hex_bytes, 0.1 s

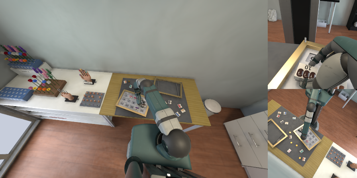R 106 925 412, 55 81 -21, -36 0 -93, 18, tips 15 24 125, 15 69 125, 7 45 63. Base. Camera 967, 0 83 56, 100 0 0

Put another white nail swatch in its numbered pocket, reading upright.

7ED8017F87C98A3820F81800800800800800800800800800800800800
